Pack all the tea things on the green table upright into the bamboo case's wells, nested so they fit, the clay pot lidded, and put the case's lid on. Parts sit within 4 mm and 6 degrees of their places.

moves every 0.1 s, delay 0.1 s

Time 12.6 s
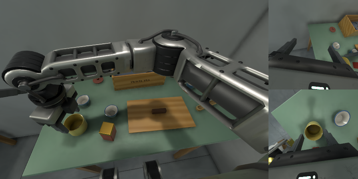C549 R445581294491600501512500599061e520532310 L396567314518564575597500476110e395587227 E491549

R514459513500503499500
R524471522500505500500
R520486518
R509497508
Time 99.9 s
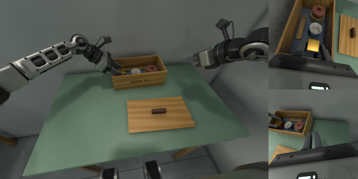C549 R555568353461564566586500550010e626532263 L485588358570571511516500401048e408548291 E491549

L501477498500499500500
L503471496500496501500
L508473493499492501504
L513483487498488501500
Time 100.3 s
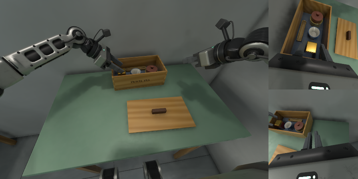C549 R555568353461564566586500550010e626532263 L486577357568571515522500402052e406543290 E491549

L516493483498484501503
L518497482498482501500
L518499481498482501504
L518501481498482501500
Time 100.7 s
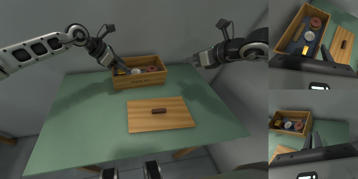C549 R555568353461564566586500550010e626532263 L493575350563573528542498409059e402537289 E491549

L517501481498482501503
L518500481498482501500
L517500480498482502503
L517500481497482501500
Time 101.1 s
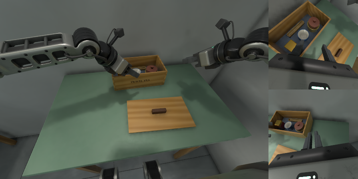C549 R555568353462564566586500550010e626532263 L501575340550575543567498426065e406533292 E491549

L517501481497482501503e522495512
L517501481498481501500e526494513
L516500480498481501504
L516500480498482501500
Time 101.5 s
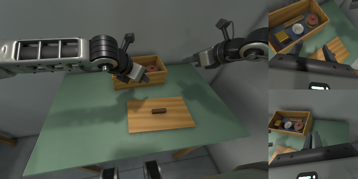C549 R555568353462564566586500550010e626532263 L507575333538577551582497444072e416532297 E491549

L517500480498482501503
L517500480498482501500
L516500480498482502503
L516500480498482502500
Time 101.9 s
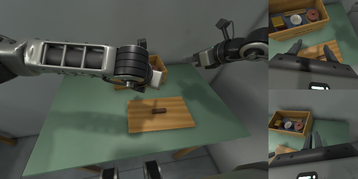C549 R555568353462564566586500550010e626532263 L515575323520579557596498471078e433531301 E491549

L516501479498482501504
L516503479498482501500
L515508479498483501500
L515516481498485501500e539500496
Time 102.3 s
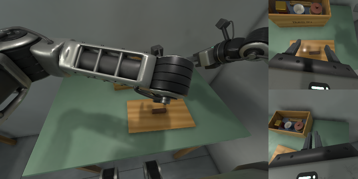C549 R555568353462564566586500550010e626532263 L521576315505581558600499494082e451532302 E491549

L511523485499488501503e529497496
L506525492500493501500e517502497
L502523496
L501516498499499500500
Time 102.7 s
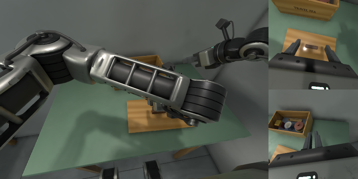C549 R555568353462564566586500550010e625532263 L525586310495582558600500509085e460533300 E491549

L500509499
L500504501
hold
hold
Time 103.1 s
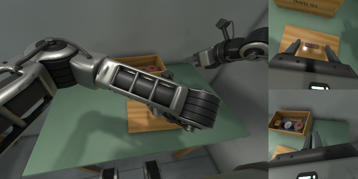C549 R555568353461564566586500550010e626532263 L525589310494582557600500509085e460534300 E491549

hold
L500506500
L500512500
L500516500
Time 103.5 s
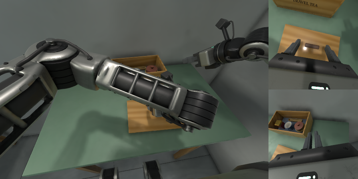C549 R555568353461564566586500550010e626532263 L525592310494582557600500509085e460536300 E491549

L500518500
L500517501
L501514500
L501509500
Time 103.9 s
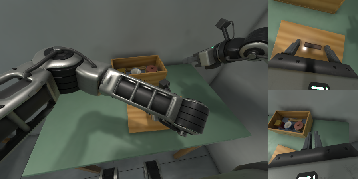C549 R555568353462564566586500550010e626532263 L525599310494582557600500509085e461539300 E491549

L500505500
L499503500
hold
hold
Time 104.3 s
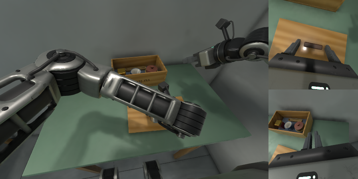C549 R555568353461564566586500550010e626532263 L525600310494582557600500509085e461540300 E491549

L501500500500500500467
hold
hold
hold
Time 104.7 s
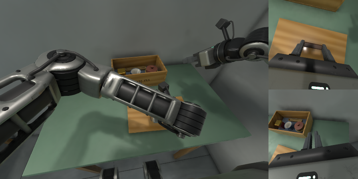C549 R555568353461564566586500550010e626532263 L525600310494582557600500509060e461540299 E491549

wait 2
L500491499
L500481500
L499467501
L499457503
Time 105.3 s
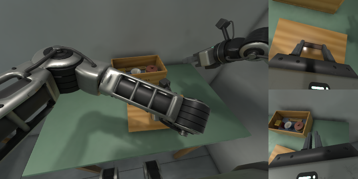C549 R555568353461564566586500550010e626532263 L525593310495582557600500509060e460536300 E491549

L497452509
L493453517e488468502
L489460528501499500500e484465501
L486469538501498500500e479475501
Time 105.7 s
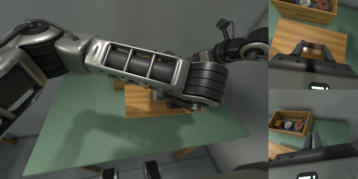C549 R555568353461564566586500550010e626532263 L522572319494582557599500510060e455524301 E491549

L483481544500498500500e480488501
L481491548
L481497549501498500500
L481499549
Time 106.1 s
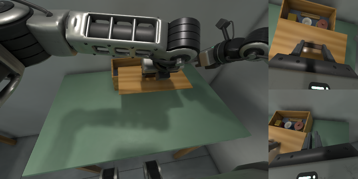C549 R555568353461564566586500550010e626532263 L514569340492582557599500513060e447521301 E491549

L481500548500498500500
L481500548
L483500545501499500500
L485502539501499500500
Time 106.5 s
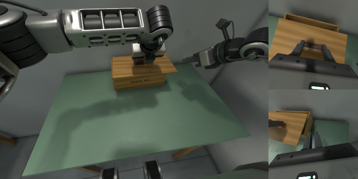C549 R555568353462564566586500550010e626532263 L507569358492582556599500514060e444522302 E491549

L490508527
L495514515501499500500
L499514506
L500510501
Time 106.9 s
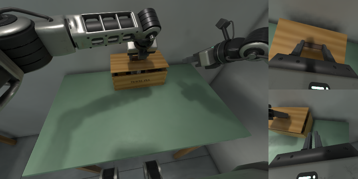C549 R555568353462564566586500550010e626532263 L504574366491582557599500516060e445526302 E491549

L500506499
hold
hold
hold
L500502500
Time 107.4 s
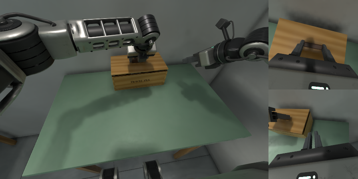C549 R555568353461564566586500550010e626532263 L504575366491582557599500516060e445527302 E491549

L501504500
L501505500
L500504499
L500503499
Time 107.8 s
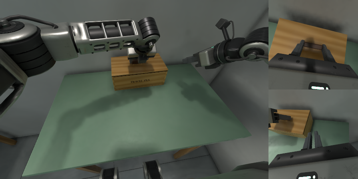C549 R555568353461564566586500550010e626532263 L504577366491582557599500516060e445528302 E491549

L500502500
L500501500
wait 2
L500501500500500500510
L500501500500500500508
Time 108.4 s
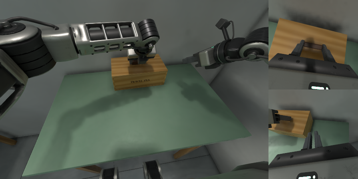C549 R555568353461564566586500550010e626532263 L504578366491582557599500516060e445528302 E491549

hold
hold
L500496500
L500488500
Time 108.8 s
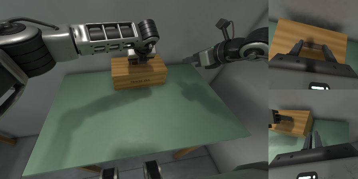C549 R555568353461564566586500550010e626532263 L504578366491582557599500516068e445528302 E491549

L498478498
L496470495
L490470488500500500506
L482477478
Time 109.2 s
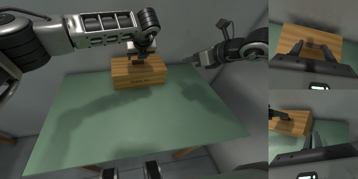C549 R555568353461564566586500550010e626532263 L502567364491582557599500516074e442522302 E491549

L475484469500500500506
L470487464
L468488462499500500506
L469488462
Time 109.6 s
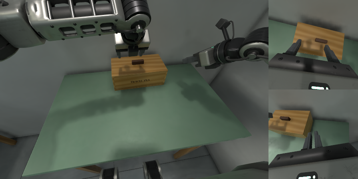C549 R555568353461564566586500550010e626532263 L492561351491582557599500515086e425518299 E491549

L472489465499500500503
L477491471
L483494479
L489497487
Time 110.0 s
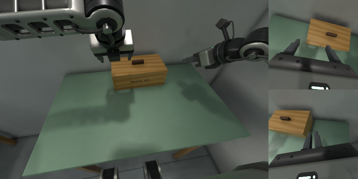C549 R555568353461564566586500550010e626532263 L480556337492582557599500515089e413516294 E491549

L494499493e494495496
hold
hold
L500500500
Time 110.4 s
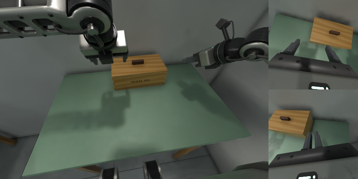C549 R555568353461564566586500550010e626532263 L478556335491582557599500516089e412514293 E491549

hold
hold
hold
hold
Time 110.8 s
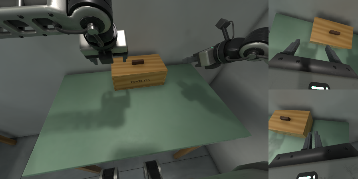C549 R555568353461564566586500550010e626532263 L478556335491582556599500516089e412514293 E491549

hold
hold
hold
hold
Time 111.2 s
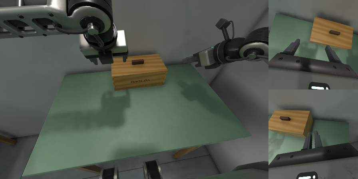C549 R555568353461564566586500550010e626532263 L478556335491582556599500516089e412514293 E491549

done
